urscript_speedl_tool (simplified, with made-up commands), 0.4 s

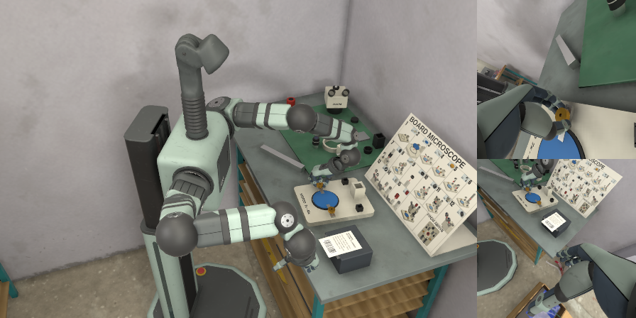R 100 955 716, -46 88 15, 83 35 44, 81, tips 13 -10 103, 18 89 104, 3 90 105, -11 90 102. L 265 1167 1242, 1 100 1, 91 0 -42, 17, tips 13 -24 104, 20 -54 105, 5 -55 105, -9 -36 47. Base. Camera 1209, -2 64 77, 100 4 0

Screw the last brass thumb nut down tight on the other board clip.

right: speedl(in_tool([0.000, 0.000, 0.000, 0.00, 0.00, 0.00]), a=5)
right: rq_move(0)
right: set_thumb([0.000, 0.000, 0.000])
right: set_index([0.000, 0.000, 0.000])
right: set_middle([0.000, 0.000, 0.000])
right: set_ring([0.000, 0.000, 0.000])
left: speedl(in_tool([0.001, 0.000, 0.001, -0.01, 0.00, -0.98]), a=5)
left: rq_move(190)
left: set_thumb([0.000, 0.028, 0.008])
left: set_index([0.003, -0.019, 0.005])
left: set_middle([0.000, -0.019, 0.004])
left: set_ring([0.000, 0.004, 0.002])
set_base([0.000, 0.000, 0.000])
